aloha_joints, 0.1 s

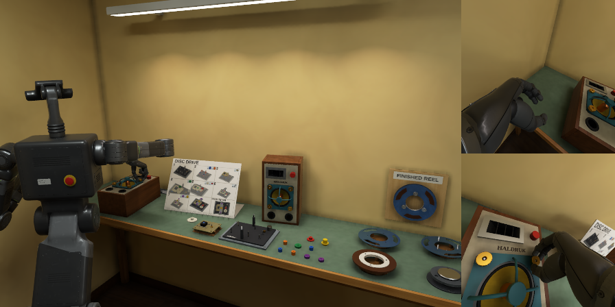R joints 78 36 -92 99 46 -99 116, 511 -218 155, 0 0 -100, 59 -80 0, 14, tips 14 32 124, 24 62 125, 6 61 125, -10 43 56, -22 42 51. L joints 5 23 -9 138 25 -79 67, 404 131 221, 24 -66 -71, -94 -35 0, 29, tips 15 -25 124, 24 -68 125, 6 -69 126, -10 -40 66, -21 -39 60. Torso joints 368. Base. Camera -1504 -611 836, 96 -7 -26, -8 -100 -2
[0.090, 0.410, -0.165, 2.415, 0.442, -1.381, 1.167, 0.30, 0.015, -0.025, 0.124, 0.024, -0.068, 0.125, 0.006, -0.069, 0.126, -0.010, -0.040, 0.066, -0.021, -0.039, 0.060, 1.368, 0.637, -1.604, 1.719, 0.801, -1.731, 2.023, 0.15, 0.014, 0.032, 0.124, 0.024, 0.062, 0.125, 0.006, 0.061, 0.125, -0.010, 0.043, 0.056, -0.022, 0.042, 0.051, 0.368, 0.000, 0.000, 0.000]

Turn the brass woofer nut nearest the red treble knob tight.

[0.089, 0.410, -0.165, 2.415, 0.443, -1.379, 1.167, 0.30, 0.015, -0.024, 0.124, 0.024, -0.068, 0.125, 0.006, -0.069, 0.126, -0.010, -0.040, 0.066, -0.021, -0.039, 0.060, 1.370, 0.633, -1.602, 1.713, 0.807, -1.735, 2.019, 0.00, 0.016, 0.039, 0.122, 0.023, 0.056, 0.123, 0.007, 0.056, 0.123, -0.010, 0.043, 0.056, -0.021, 0.042, 0.051, 0.368, 0.000, 0.000, 0.000]
